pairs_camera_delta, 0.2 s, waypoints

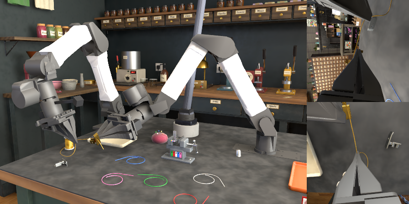R -240 116 833, 30 94 15, -43 28 -86, 0. L -176 106 814, -64 42 -64, 25 90 35, 1. Camera 1179, 0 -98 -18

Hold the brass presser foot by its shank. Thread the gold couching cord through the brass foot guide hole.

R: position x=-5 y=+3 z=+3 rotation rx=-0.8 ry=-3.4 rz=+3.4 | L: position x=+8 y=-3 z=-5 rotation rx=+0.1 ry=-0.1 rz=+0.1 grip=-1
